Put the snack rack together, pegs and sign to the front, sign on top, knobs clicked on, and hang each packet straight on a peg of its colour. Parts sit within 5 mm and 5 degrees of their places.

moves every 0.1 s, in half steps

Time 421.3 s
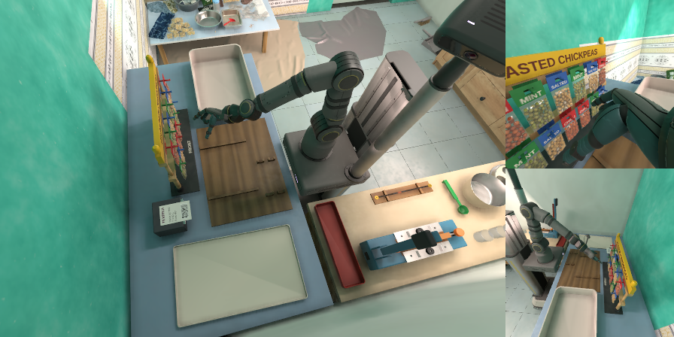C564 R459693391436564458445500584060t513490603i513589604m505536563e573626394

hold
hold
hold
hold
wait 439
done
